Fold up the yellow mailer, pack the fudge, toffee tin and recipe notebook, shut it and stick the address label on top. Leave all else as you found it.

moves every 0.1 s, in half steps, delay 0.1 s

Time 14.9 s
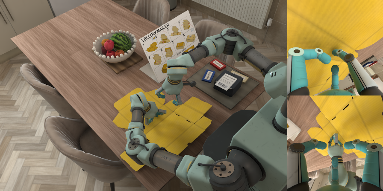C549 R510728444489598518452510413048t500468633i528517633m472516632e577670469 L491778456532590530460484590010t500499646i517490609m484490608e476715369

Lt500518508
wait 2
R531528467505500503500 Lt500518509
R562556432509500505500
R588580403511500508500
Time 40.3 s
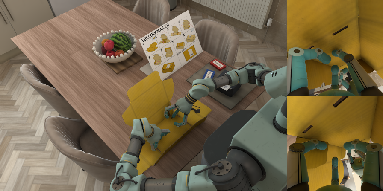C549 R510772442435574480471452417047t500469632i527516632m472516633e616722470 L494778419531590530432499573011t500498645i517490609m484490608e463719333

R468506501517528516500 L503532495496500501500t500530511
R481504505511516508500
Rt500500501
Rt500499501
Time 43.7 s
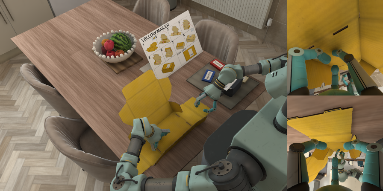C549 R551770458437573473505469405047t500468633i527516632m472516633e656712469 L494778419531590530432499573011t500498645i517490609m484490608e463719333

R529518455502562498500e542558443
R504522449504552499500e509582442
R472524448e477598445
R452520465e457600446 Lt500529510
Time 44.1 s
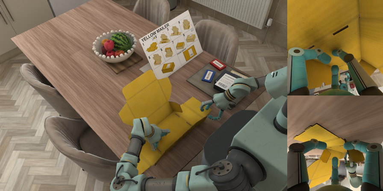C549 R557773451433574498470470410047t500468633i527516632m472516633e666721459 L494778419531590530432499573011t500498645i517490609m484490608e463719333

R444510495504498501500e449568472
R445500521508484501500 Lt500528510
R439486536517468503500
R436478532524456508500 Lt500527511
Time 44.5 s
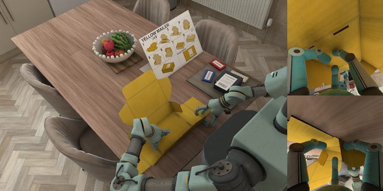C549 R549775448432574502467472410047t500468633i527516632m472516633e658734453 L494778419531590530432499573010t500499644i517490609m484490608e463719333

R444474517528448512500 Lt500526511
R456474503530444513500
R465472493533442515500i499499500 Lt500525511
R468472489535442515500
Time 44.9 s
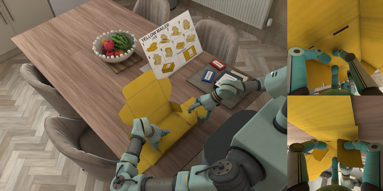C549 R539771451429570493496486401048t500468633i529516633m472516633e651730460 L494778419531590530432499573010t500499644i517490609m484490608e463719333

R471474484535444517500i498499500
R473474480533444519500 Lt500524511
R476476475534444521500e478468528
R473476472531444519500i497500500e470470527
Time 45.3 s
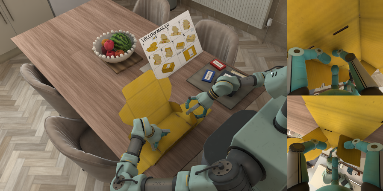C549 R534767448427565482530508405048t500468633i529516633m472516633e647726465 L494779419531590530432499573010t500499644i517490609m484490608e463719333

R466476465531442517500 Lt500523511
R460478454527444514500
R458484442522448511500i498500499
R463492431515456508500
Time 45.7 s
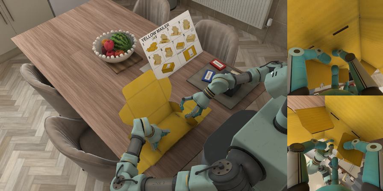C549 R529763442428562469558529424047t500468633i527516633m472516633e640721469 L494779419531590530432499573011t500499644i517490609m484490608e463719333

R470500426511464502500 Lt500523512
R482508426506472499500
R489510431506478497500 Lt500524512
R497512444504484497500i500501500 Lt500525511
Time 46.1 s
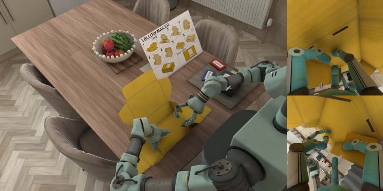C549 R523762430435563457573536442047t500468633i526516632m472516633e630722470 L494778420531590530432499573012t500497645i517490609m484490608e463719333

R499506468
Ri501501500
Lt500526511
Lt500527511
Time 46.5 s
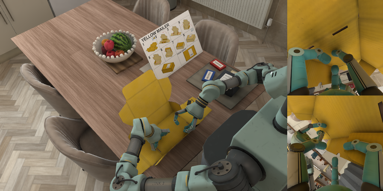C549 R523764423439564454577536448047t500468633i527516632m472516633e626723470 L494778420531590530432499573012t500497645i517490609m484490608e463719333

hold
Ri501500501
R501498504 Lt500527510
R501494522498506500500 Lt500528510
R505488556496518503500 Lt500529511
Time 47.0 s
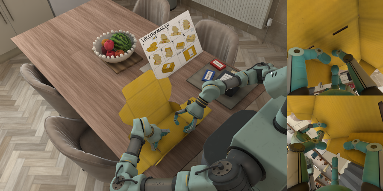C549 R523764423439564454577536448047t500468633i528516633m472516633e626723470 L494778419531590530432499573011t500498645i517490609m484490608e463719333

R515486585492532501500 Lt500528511
R529494595486544498500
R543504582483548495500e578494492
R554514558483546493500e577498486
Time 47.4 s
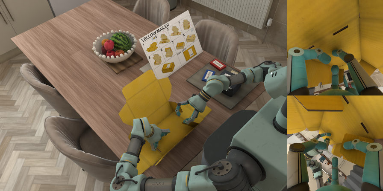C549 R526762437431562463566532432047t500468633i528516633m472516633e634722470 L494778419531590530432499573011t500498645i517490609m484490608e463719333

R558516523489534496500e572500483
R564518480500512500500 Lt500528511
R567518449509494505500
R568518431513482506500
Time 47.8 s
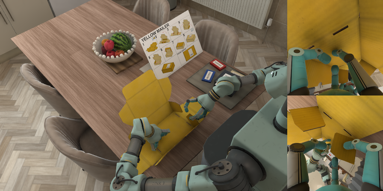C549 R536765440427562472554528420047t500468633i528516633m472516633e647722467 L494778419531590530432499573011t500498645i517490609m484490608e463719333

R557518426513482506500
R535516426511484504500
R503510431509488505500
R470504436 Lt500529510
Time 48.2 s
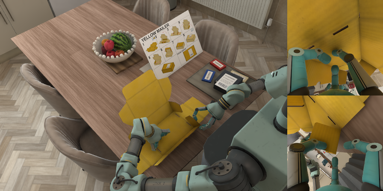C549 R545768428427562469560536428048t500468633i528516633m472516633e655723463 L494778419531590530432499573011t500498645i517490609m484490608e463719333

R452492455e444538495
R450474490
R457462521
R463464536 Lt500526511
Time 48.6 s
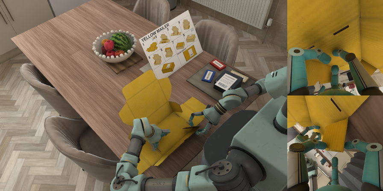C549 R538766422427561469561537430048t500468633i528516633m472516633e648729462 L494778419531590530432499573010t500500644i517490609m484490608e463719333

R469474535
R476484528
Ri499499499
R500498500
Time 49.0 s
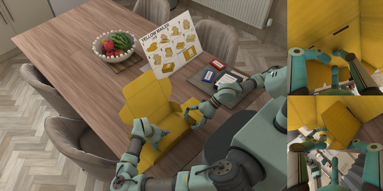C549 R533762427428561468561537430048t500468633i528517633m472516633e643726465 L494779419531590530432499573010t500500644i517490609m484490608e463719333

R519502495 Lt500525512
R545508503
R561510517
R563508527
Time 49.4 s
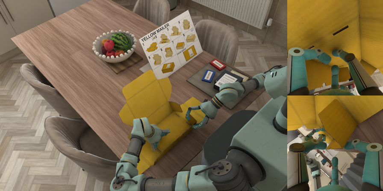C549 R538763427427561469561537430047t500468633i527516632m472516633e646725465 L494778419531590530432499573011t500498644i517490609m484490608e463719333

R548504525e549462504
hold
R509500507
hold
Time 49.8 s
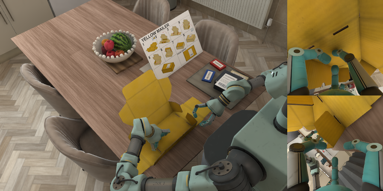C549 R545764431427561469561537430047t500468633i527516632m472516633e655720465 L494778419531590530432499573010t500499645i517490609m484490608e463719333

hold
hold
Lt500527512
hold
R498502500
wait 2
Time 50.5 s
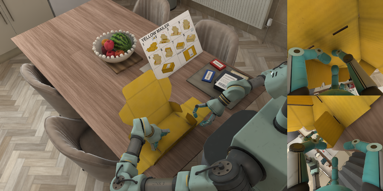C549 R545764431427561469561537430047t500468633i527516632m472516633e656719466 L494778419531590530432499573011t500497646i517490609m484490608e463719333

hold
R520486523497508494500
R539474542494516491500
R540472550489526483500
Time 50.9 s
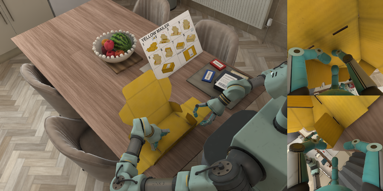C549 R547763433428562470560536429047t500468633i527516632m472516633e656719466 L494778419531590530432499573011t500497646i517490609m484490608e463719333

R527482542487532480500 Lt500529510
R514492536482540476500
R508496535480546473500
R506498540477554467500 Lt500530510
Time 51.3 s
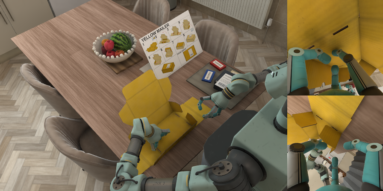C549 R552761441430569479548522415047t500468633i527516632m472516633e661714466 L494778419531590530432499573011t500498645i517490609m484490608e463719333

R505500542476558463500 Lt500529510
R505502544474562462500e462502516
R503506546474564462500
R501512546474564462500 Lt500527511
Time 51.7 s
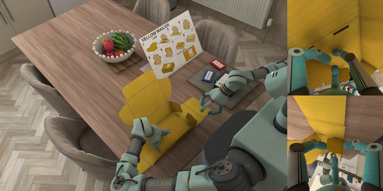C549 R553761449441580490518501402047t500468633i527516632m472516633e658715467 L494778419531590530432499573010t500500644i517490609m484490608e463719333

R499516547474564462500 Lt500526511
R496522549474564462500
R494528552474562462500 Lt500525511
R492534552474562462500
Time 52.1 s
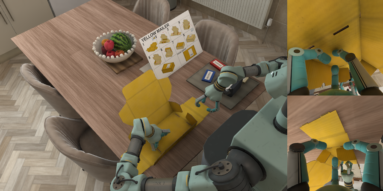C549 R554765457458591496477485404047t500468633i527516632m472516633e649716470 L494778419531590530432499573010t500499644i517490609m484490608e463719333

R492536552474562462500
R492538552474564462500 Lt500524511
R492540550476560463500
R494544537482544473500
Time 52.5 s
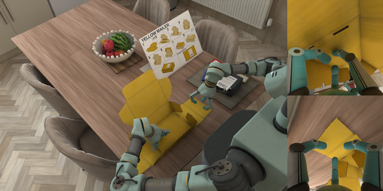C549 R553772467478597492440480423047t500468633i527516632m472516633e637718472 L494778419531590530432499573010t500499644i517490609m484490608e463719333

R497548521489526483500 Lt500524511
R499536508495512493500 Lt500524512
Lt500523512
Lt500524512
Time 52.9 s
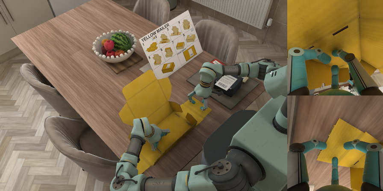C549 R553779470487598488426482435047t500468633i527516632m472516633e630720471 L494778420531590530432499573011t500498644i517490609m484490608e463719333

Lt500526511
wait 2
R501508504502498500500 Lt500527511
R501514508
R499514504
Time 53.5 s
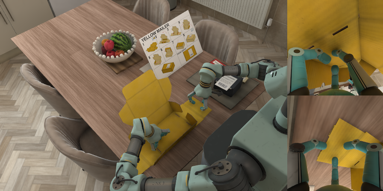C549 R553780471487598488426482435047t500468633i527516632m472516633e630720471 L494778419531590530432499573011t500497645i517490609m484490608e463719333

R493506497 Lt500528511
R489502492
R488500490t500499501
hold
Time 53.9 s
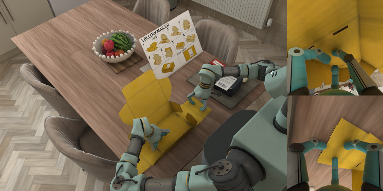C549 R552781471487599489426483435048t500467632i527516632m472516633e629721471 L494778419531590530432499573011t500498645i517490609m484490608e463719333

R493500493
R493494495t500503500 Lt500529510
R493486495t500504500
R493484495t500505499
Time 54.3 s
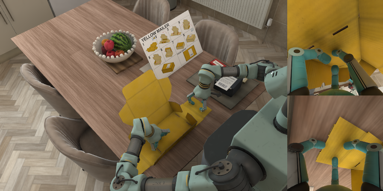C549 R552781470487599490426484435050t500465633i527516632m472516633e629721471 L494778419531590530432499573011t500498645i517490609m484490608e463719333

R495486495t500506499 Lt500528511
Rt500507498
Rt500508498 Lt500526512
hold
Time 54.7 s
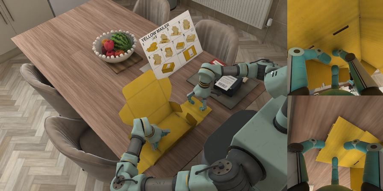C549 R551779470487599489426483435050t500464635i527516632m472516633e629720471 L494778419531590530432499573010t500499644i517490609m484490608e463719333

Rt500509497
Rt500509497
R493494495t500510497 Lt500528511
R491478491495500505500
R486462488491498509500t500510497
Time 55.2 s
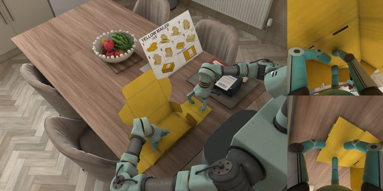C549 R552779470487599489426483435049t500465635i527516632m472516633e629720471 L494778419531590530432499573011t500498645i517490609m484490608e463719333

R484452486483498519500t500511497
R481454485476498528500
R481458483471500533500t500512497
R479464481469500535500t500513497
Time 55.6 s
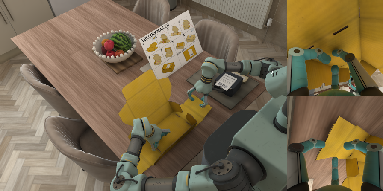C549 R551771469477595480429469437050t500464636i527516632m472516633e632719472 L494778419531590530432499573010t500499645i517490609m484490608e463719333

R476468477467498536500
R469472472469498537500t500512498
R462474465471498533500
R455474460476500528500t500499504 Lt500526511
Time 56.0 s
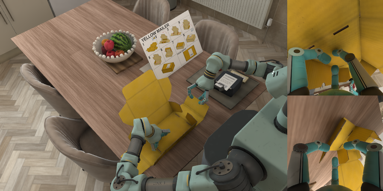C549 R547764466459584464437445444040t500478629i527516632m472516633e637722469 L494778419531590530432499573010t500499645i517490609m484490608e463719333

R448480455t500495505
R450490455t500493504
R469496472t500492503 Lt500526512
R495498497498500502500t500491503
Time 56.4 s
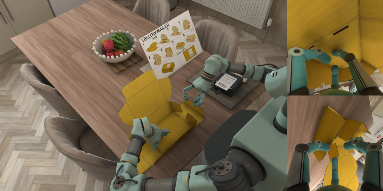C549 R539761459452576457443435449042t500476632i527516632m472516633e635726467 L494778419531590530432499573010t500499645i517490609m484490608e463719333

R526502524t500491502
R545506540t500493501 Lt500527511
R538506533
R521502517t500498500 Lt500528511
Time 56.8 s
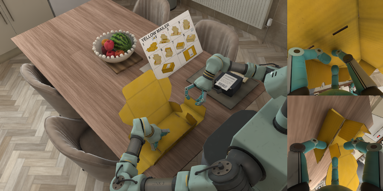C549 R543761463451576457443435449049t500466634i527516632m472516633e637726467 L494778419531590530432499573011t500497646i517490609m484490608e463719333

hold
Lt500529511
Rt500501501
R500498502t500500503i504502505m496503505 Lt500529510
R512498512t500494512i508505513m492505512
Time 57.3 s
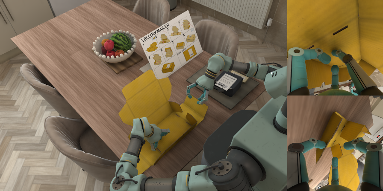C549 R545761464451576457444435450049t500465635i527516632m472516633e639725467 L494778419531590530432499573011t500497646i517490609m484490608e463719333

R524498523t500477514i518510513m483510512
R526504524t500466510i522513509m478513509 Lt500530511
R519510517498500502500t500477502i518510503m482510503 Lt500530511
R505518505496500503500t500491498
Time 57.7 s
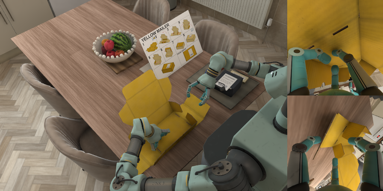C549 R548761467451576457443435450088t500444649i544525646m456525646e642724467 L494778419531590530432499573011t500498645i517490609m484490608e463719333

R495522497497500505500 Lt500531510
R483526484495500505500t500503498
R476526477495500505500t500502499m499501500 Lt500530510
R472524476495500505500 Lt500528511
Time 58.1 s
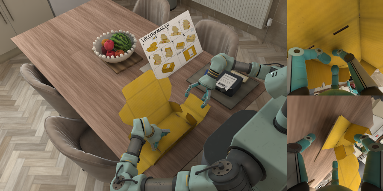C549 R548765467449574455445432451110t500436647i554531647m446531646e642726466 L494778419531590530432499573010t500500645i517490609m484490608e463719333

R472520476497500505500
R470514476497500507500 Lt500527511
R470508474495500505500
R467506469495500507500 Lt500526511
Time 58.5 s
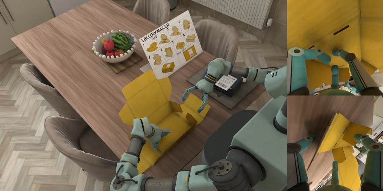C549 R543768463447571454447429453108t500439647i554531647m445531646e639730464 L494778419531590530432499573010t500500644i517490609m484490608e463719333

R464500467493500505500t500496500
R467488471495500505500t500495500
R472474474t500495500 Lt500525511
R478460479497500505500t500497500
